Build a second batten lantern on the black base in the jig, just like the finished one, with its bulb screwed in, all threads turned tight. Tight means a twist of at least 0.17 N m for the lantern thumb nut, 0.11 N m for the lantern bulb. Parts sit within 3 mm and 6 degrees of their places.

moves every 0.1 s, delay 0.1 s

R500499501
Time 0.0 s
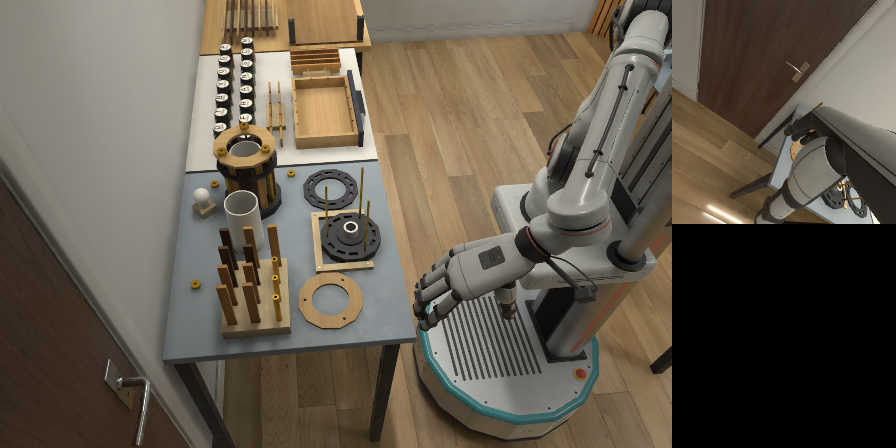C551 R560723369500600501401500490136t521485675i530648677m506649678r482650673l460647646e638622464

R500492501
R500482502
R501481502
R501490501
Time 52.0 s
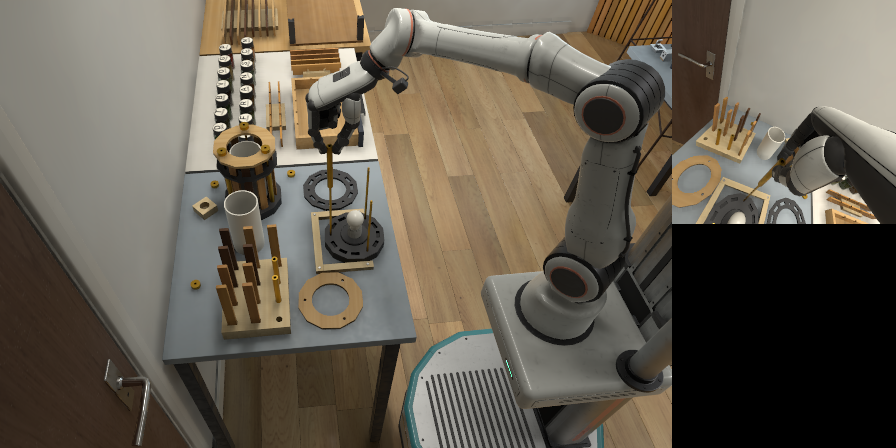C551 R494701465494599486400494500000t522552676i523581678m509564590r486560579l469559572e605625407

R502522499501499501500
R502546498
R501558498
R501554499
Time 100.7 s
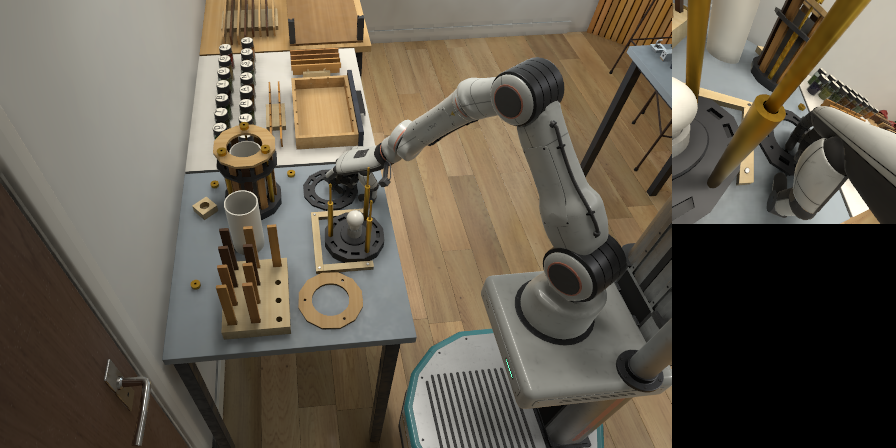C551 R510787506498600501409498541028t523532654i523600656m509562605r486557594l469555585e584645441

Rt501504500i501495500
Ri500495500
Ri500495500
Rt500502500i500495500
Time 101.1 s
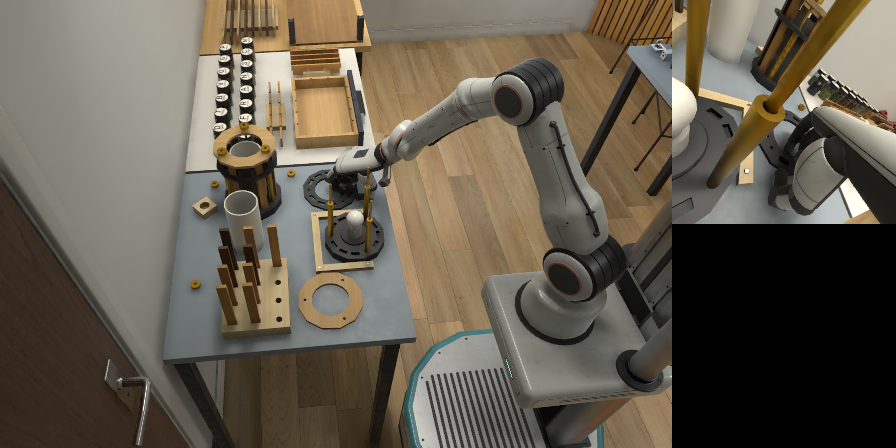C551 R510787506498600501409497541018t524539654i524594656m509562605r486557594l469555585e584645441

Rt500502501
Rt500502501i500499501
Rt500502500i501497499r500500499
Rt501510496i502488495m500500496r500501496l501501497
Rt502518492i504481490r500500496l501501496
Rt502520492i504480490m500500495r500500496
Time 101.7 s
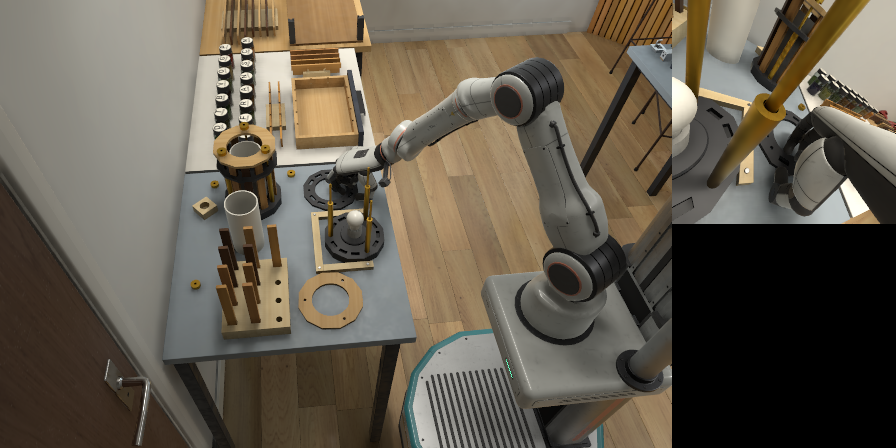C551 R510788506498600501409497541013t524542654i525590656m509562603r486558592l470556583e584645441

Rt502522492i504479490m500500495r500500496l501501496
Rr500500496
Rm500500496r500501496l501501497
Rm500500496r500501496l500501497
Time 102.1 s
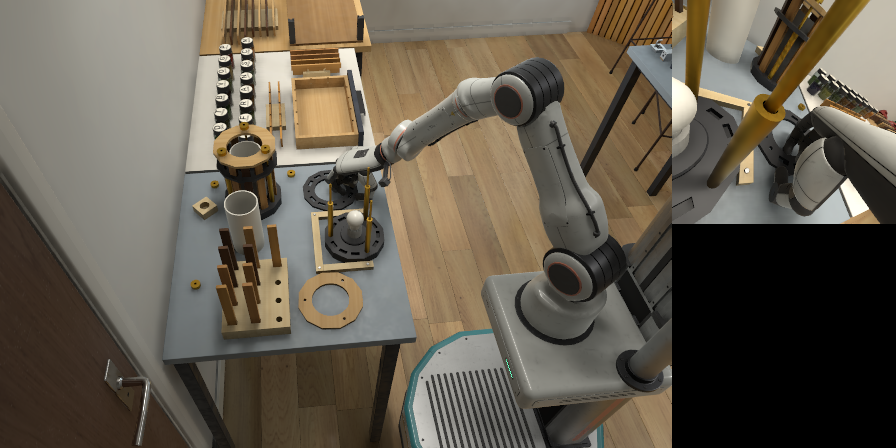C551 R510787506498600501409497541013t524542654i526590656m509562597r486557587l470557578e584645441

R501490499
R501469499t503522491m500500496r500501496l500501497
R500451500i503479489m500500496r499501496l500501497
R500445499
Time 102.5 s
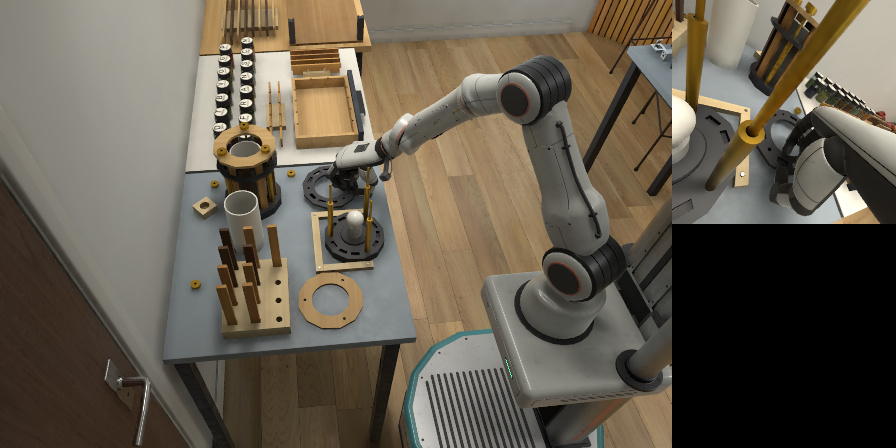C551 R510779506498600501409497541012t524542655i526590657m509562593r486558583l470558575e586643438

R501447498t503521490m500502498r499502498l500501498
R501446496
R503446492
R504448486
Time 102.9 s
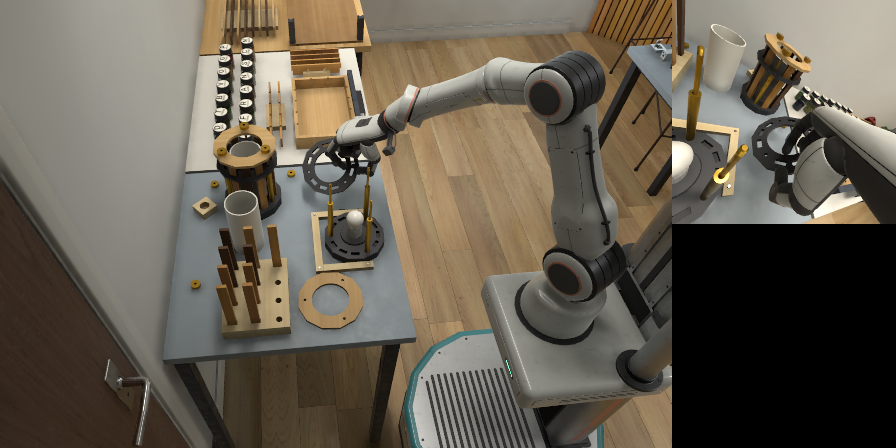C551 R510760505497600502409497541013t525542655i527590657m509563590r485560580l469560573e593634428

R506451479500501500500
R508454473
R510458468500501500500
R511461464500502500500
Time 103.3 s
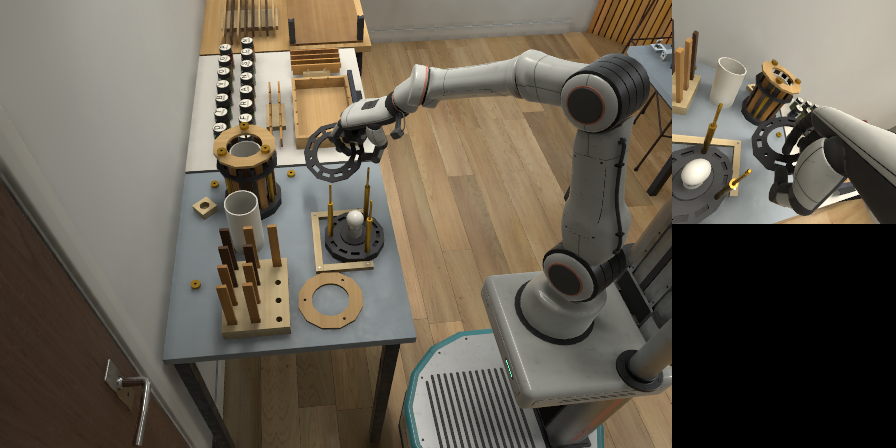C551 R512739497496600502409496542013t525543655i527590657m509564590r485560580l469560572e603627414

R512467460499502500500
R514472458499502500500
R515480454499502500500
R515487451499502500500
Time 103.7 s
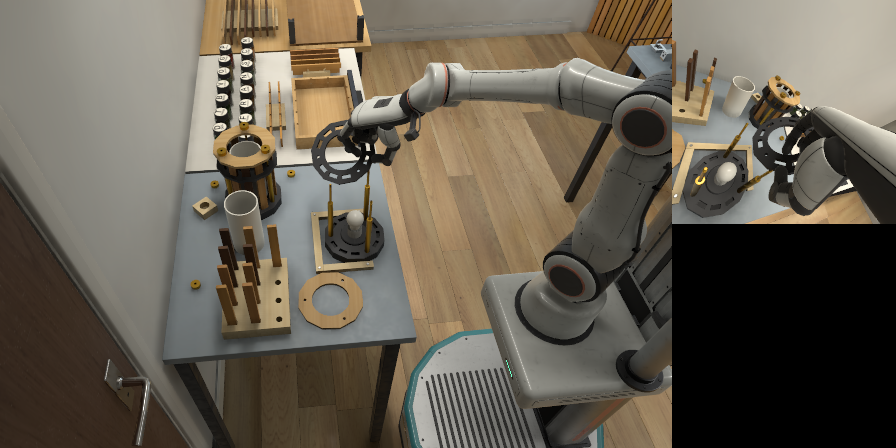C551 R518724479495600503411494546013t525543655i527590657m509564590r485560580l469560572e616622397

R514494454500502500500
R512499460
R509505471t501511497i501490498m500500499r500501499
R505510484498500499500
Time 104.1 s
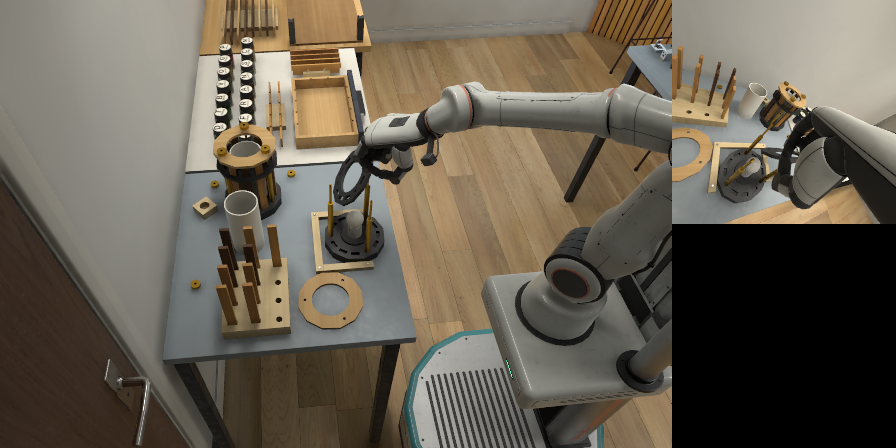C551 R524722460494600505412493548000t527557648i529574649m509564590r485560580l469560572e631624382

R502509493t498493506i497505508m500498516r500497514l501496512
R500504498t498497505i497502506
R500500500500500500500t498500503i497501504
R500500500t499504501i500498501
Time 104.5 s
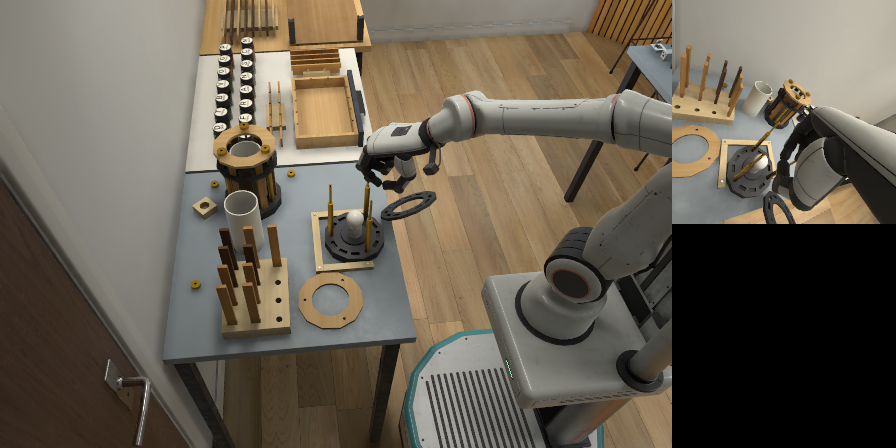C551 R525725458495600503413494548000t525554654i527576657m509561604r486557592l470556583e633624381

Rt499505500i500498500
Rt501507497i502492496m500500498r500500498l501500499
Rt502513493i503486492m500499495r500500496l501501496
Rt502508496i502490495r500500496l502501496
